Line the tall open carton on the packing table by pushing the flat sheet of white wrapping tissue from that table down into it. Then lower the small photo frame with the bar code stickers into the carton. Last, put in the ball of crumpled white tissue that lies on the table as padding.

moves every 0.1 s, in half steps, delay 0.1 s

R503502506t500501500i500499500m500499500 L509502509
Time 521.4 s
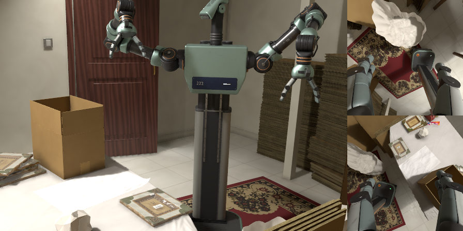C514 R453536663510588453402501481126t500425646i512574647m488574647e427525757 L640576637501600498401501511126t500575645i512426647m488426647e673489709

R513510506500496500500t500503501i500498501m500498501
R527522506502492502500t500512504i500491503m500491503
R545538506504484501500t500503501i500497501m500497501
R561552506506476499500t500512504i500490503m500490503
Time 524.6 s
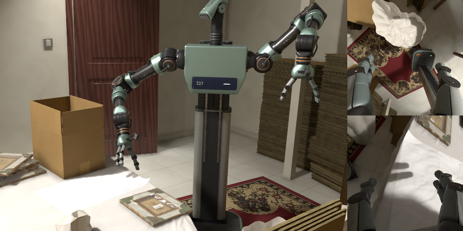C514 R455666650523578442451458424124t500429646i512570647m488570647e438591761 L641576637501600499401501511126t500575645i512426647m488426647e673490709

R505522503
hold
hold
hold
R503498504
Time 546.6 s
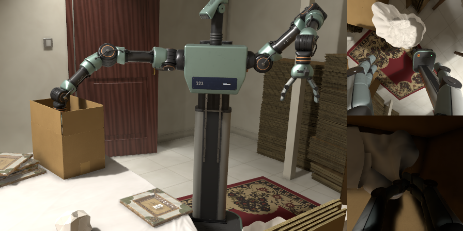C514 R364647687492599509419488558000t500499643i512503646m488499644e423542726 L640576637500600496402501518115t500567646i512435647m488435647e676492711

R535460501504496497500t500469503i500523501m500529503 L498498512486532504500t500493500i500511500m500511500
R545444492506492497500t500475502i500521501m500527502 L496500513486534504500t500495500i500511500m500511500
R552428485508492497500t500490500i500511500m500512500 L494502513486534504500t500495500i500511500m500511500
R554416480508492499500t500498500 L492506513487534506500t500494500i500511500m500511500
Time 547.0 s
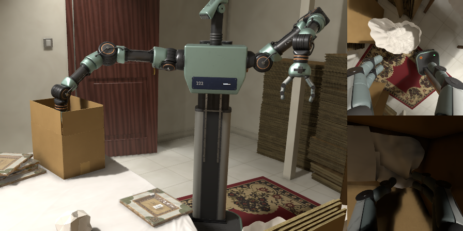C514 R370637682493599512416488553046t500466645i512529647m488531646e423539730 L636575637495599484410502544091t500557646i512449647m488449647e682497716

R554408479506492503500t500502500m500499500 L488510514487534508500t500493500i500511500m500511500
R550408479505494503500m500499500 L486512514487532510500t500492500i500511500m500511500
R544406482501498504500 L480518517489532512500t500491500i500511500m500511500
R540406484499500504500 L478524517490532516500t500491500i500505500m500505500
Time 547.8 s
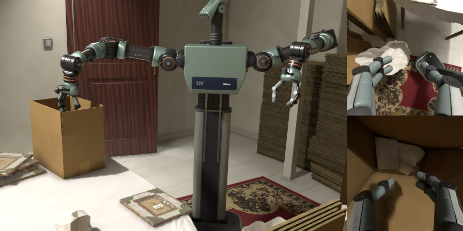C514 R384596667486598511416482551045t500468645i512531646m488531646e424531738 L619582638463590479436492577056t500539646i512466647m488466647e697528713

R521432503492504501500t500493500i500507500m500508500 L473540540513508533500t500498500i500501500m500501500
R517456510494504497500t500493500m500507500 L481526525506500527500t500489499i500507499m500507499
R514480516495502495500 L493514519501498520500t500499501i500496501m500496501
R513506520497502492500 L497510523500500518500i500497500m500497500e502540498
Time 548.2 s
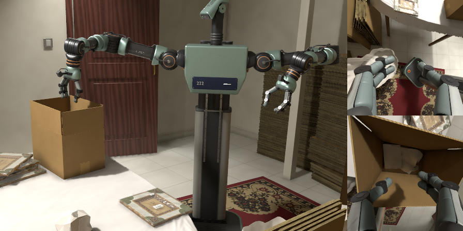C514 R386585665487599507417485554058t500462645i512537646m488537646e424527739 L611587639446583483441477577044t500532645i512471646m488471646e699538711

R515528524499502490500 L512488498492492517500e500624488
R516536526501504490500 L501514524503500520500t500501500e493616491
R520552532500504488500 L487532534509506525500
R526580539502506482500 L472526520504504532500
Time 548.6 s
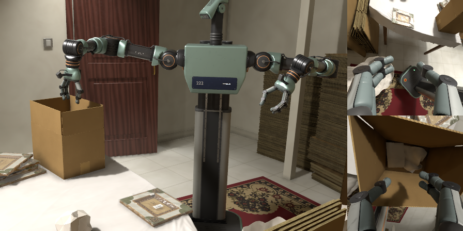C514 R388591666493600506418491556059t500461645i512537646m488538646e423536740 L605588639435574485445467577049t500534646i512467646m488467646e698560709

R520586526498506482500 L468516502499500535500
R526580517494504487500 L463518497495502537500
R555598535501506480500 L471518494490504532500
R552590543505506479500 L481514495487506522500
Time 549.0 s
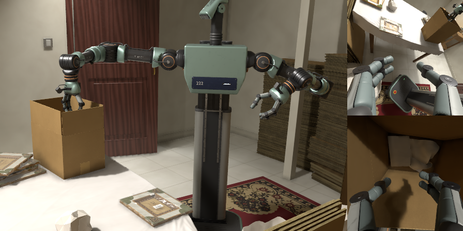C514 R392610666507600505419503559059t500461645i512537646m488538646e422543739 L594592636418555485456456578050t500534646i512467646m488467646e689585709

R548576552507516479500 L487512494486506516500
R517544538499504490500 L487512494484506514500
R516544542496498488500 L484516490478506513500
R501522522494496501500 L483518482469508510500
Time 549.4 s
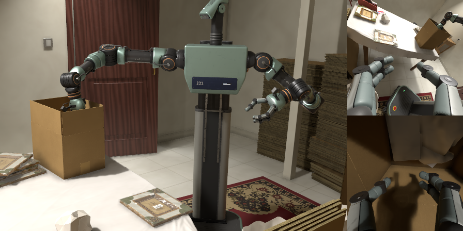C514 R397627672521598507423512563059t500461645i512537646m488538646e422542738 L588594632411541483466462586050t500534646i512467646m488467646e679600710

R486486502492494513500 L483522476465510507500
R480446489493490519500 L483520476464510503500
R480422487493490521500 L485520476464510501500
R482406488493490521500 L487520476464510499500
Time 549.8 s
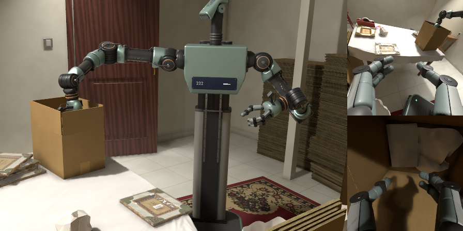C514 R390620666508600502418506557059t500461645i512537646m488538646e422538736 L582598626408533480474485595050t500534646i512467646m488467646e665612708

R484398490491490521500 L485520476461510497500
R491400491491490521500 L485520476463510495500
R496400486489490522500 L484520474463510495500
R503404481487490520500 L485520476465508495500
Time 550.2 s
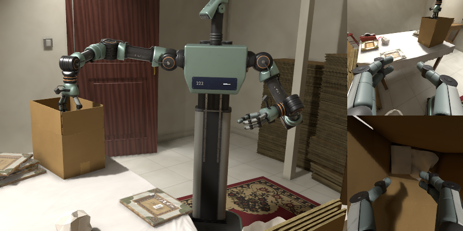C514 R386601659494600495414497552059t500461645i512537646m488538646e423533738 L578602620407531479481510598050t500534646i512467646m488467646e653618705

R509438491490494514500 L494514485477504497500
R509480509 L501504496492502499500
hold
L506502503
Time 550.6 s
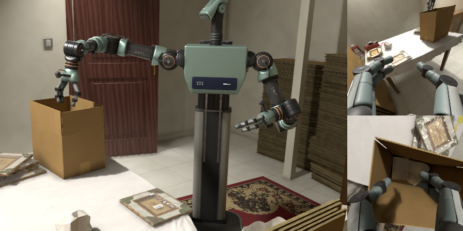C514 R385589654485598489413492549059t500461645i512537646m488538646e424529739 L576603617407529478485524596050t500534646i512467646m488467646e649619703

hold
hold
L508504503
R511504521 L511504505
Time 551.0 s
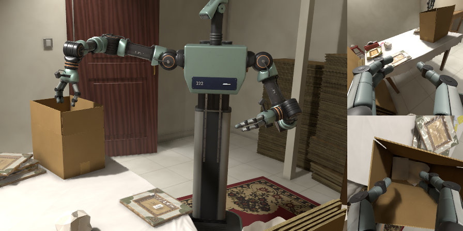C514 R385590654486598489413493549059t500461645i512537646m488538646e424529739 L576604617407530478485523596050t500534646i512467646m488467646e650619704

L511504505
hold
hold
R520488515500498502500 L501506496494502499500
